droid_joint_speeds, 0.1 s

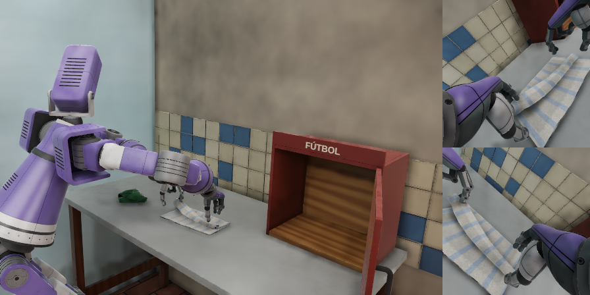R joints 121 69 -118 106 -120 27 -145, 536 -282 68, 8 4 -100, 93 36 9, 57, tips 15 11 125, 24 82 126, 6 82 125, -10 40 66. L joints 103 19 -98 110 30 -79 89, 490 -57 67, 8 -2 -100, -98 19 -9, 61, tips 15 -8 124, 24 -84 126, 6 -85 126, -10 -40 66. Torso joints 417. Base. Camera -400 -1351 695, 65 72 -23, 75 -66 3

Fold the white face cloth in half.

[0.00, 0.00, 0.00, 0.00, 0.00, 0.00, 0.00, 0.41, 0.000, 0.000, 0.000, 0.000, 0.000, 0.000, 0.000, 0.000, 0.000, 0.000, 0.000, 0.000, 0.00, 0.00, 0.00, 0.00, 0.00, 0.00, 0.00, 0.36, 0.000, 0.000, 0.000, 0.000, 0.000, 0.000, 0.000, 0.000, 0.000, 0.000, 0.000, 0.000, 0.000, 0.000, 0.000, 0.00]
